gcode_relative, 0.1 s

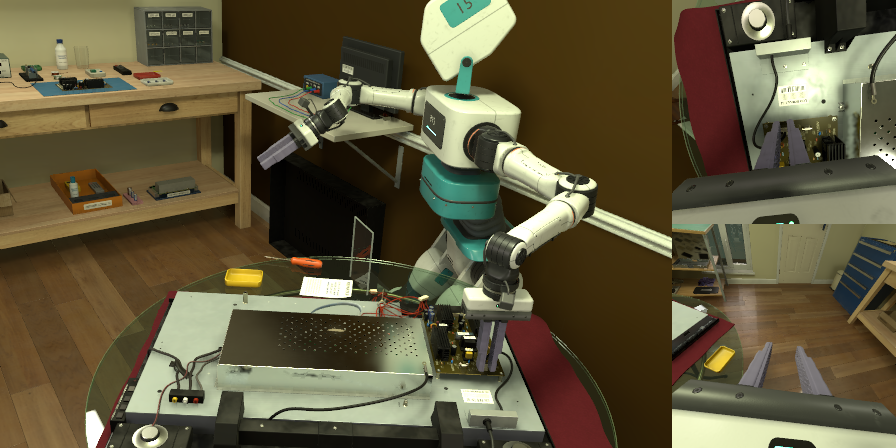R 637 -37 268, 81 12 -58, 14 -99 -1, 44. L 209 740 105, 0 4 -100, 99 -11 -1, 13. Base. Camera 719 1734 888, -16 -90 -42, -99 14 6

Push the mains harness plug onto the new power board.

T2 G91 G1 X0.0 Y0.0 Z-1.9 A0.0 B0.0 C0.0 S3.3
